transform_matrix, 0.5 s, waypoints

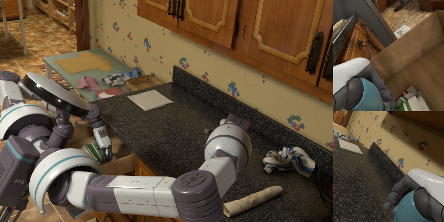R 750 -263 1079, 19 19 -96, 69 68 27, 26, tips 22 35 153, 30 81 155, 6 82 155. L 496 297 766, 7 -1 -100, -1 100 -1, 0, tips 19 -51 153, 29 -60 154, 4 -60 154. Base. Camera -305 -1171 1957, 55 68 -47, 79 -60 6
right matrix: -0.703 0.686 0.188 0.750 0.711 0.677 0.190 -0.263 0.003 0.267 -0.964 1.079; gripper: 0.026; thumb: 0.022 0.035 0.153; index: 0.030 0.081 0.155; middle: 0.006 0.082 0.155
left matrix: -0.997 -0.013 0.072 0.496 -0.014 1.000 -0.005 0.297 -0.072 -0.006 -0.997 0.766; gripper: 0.000; thumb: 0.019 -0.051 0.153; index: 0.029 -0.060 0.154; middle: 0.004 -0.060 0.154
base: 0.000 0.000 0.000

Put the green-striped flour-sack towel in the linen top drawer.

right gripper: 0.027; thumb: 0.022 0.034 0.153; middle: 0.006 0.083 0.155
left matrix: -0.997 -0.013 0.072 0.495 -0.014 1.000 -0.005 0.361 -0.072 -0.006 -0.997 0.852; thumb: 0.025 -0.085 0.137; index: 0.029 -0.039 0.144; middle: 0.007 -0.050 0.149
